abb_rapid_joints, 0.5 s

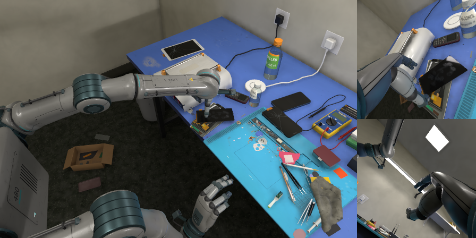R joints 106 -2 2 93 -82 154 -71, 634 -106 99, 96 27 2, -5 11 99, 59, tips 15 11 122, 23 85 123, 6 85 123, -9 32 79, -18 32 70. L joints 113 -13 -18 42 7 -80 108, 706 256 78, -5 1 -100, -27 -96 0, 86, tips 15 3 122, 23 -98 121, 6 -98 123, -8 -32 78, -18 -32 70. Torso joints 669. Camera 444 -423 797, 15 66 -74, 95 -29 -8
T_ROB_R: MoveAbsJ [106.2,-2.4,2.0,93.3,-81.8,154.1,-70.9], vmax, fine, tool0;
T_ROB_R: g_MoveTo 59.4;
T_ROB_R: Set_thumb [15.0,10.6,121.8];
T_ROB_R: Set_index [23.4,85.1,122.9];
T_ROB_R: Set_middle [6.0,84.9,123.1];
T_ROB_R: Set_ring [-8.7,31.7,78.6];
T_ROB_R: Set_little [-18.0,32.2,70.2];
T_ROB_L: MoveAbsJ [112.5,-12.8,-18.1,42.2,6.6,-80.3,107.6], vmax, fine, tool0;
T_ROB_L: g_MoveTo 85.7;
T_ROB_L: Set_thumb [15.0,2.6,121.7];
T_ROB_L: Set_index [23.5,-97.9,120.9];
T_ROB_L: Set_middle [6.3,-98.1,122.8];
T_ROB_L: Set_ring [-8.5,-31.7,77.9];
T_ROB_L: Set_little [-18.1,-31.8,69.9];
Set_torso [669.2];

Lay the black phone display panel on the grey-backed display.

T_ROB_R: MoveAbsJ [106.2,-2.4,2.1,93.3,-81.5,153.8,-70.7], vmax, fine, tool0;
T_ROB_R: Set_thumb [15.3,10.5,121.8];
T_ROB_R: Set_index [23.7,84.3,123.3];
T_ROB_R: Set_middle [6.1,85.1,123.1];
T_ROB_R: Set_ring [-8.7,31.6,78.1];
T_ROB_R: Set_little [-17.8,32.3,70.8];
T_ROB_L: MoveAbsJ [135.2,-12.7,-5.2,68.1,-4.7,-77.4,111.9], vmax, fine, tool0;
T_ROB_L: g_MoveTo 86.0;
T_ROB_L: Set_thumb [15.5,2.9,122.0];
T_ROB_L: Set_index [23.5,-98.0,121.4];
T_ROB_L: Set_middle [6.3,-97.6,123.3];
T_ROB_L: Set_ring [-8.5,-31.6,77.4];
T_ROB_L: Set_little [-17.9,-32.0,70.5];
